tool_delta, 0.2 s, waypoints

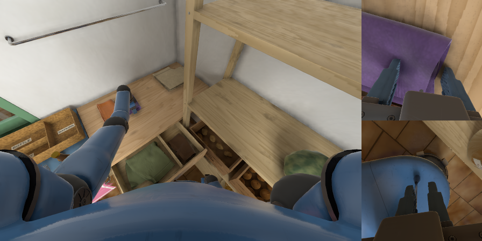R 194 1080 110, 0 100 10, 100 0 0, 21. L -376 772 591, -10 99 13, 59 17 -79, 65. Base. Head 0 58. Camera 1592, 0 85 53, 100 0 0

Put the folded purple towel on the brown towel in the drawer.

R500500500 L500500501500500500493 B500500500
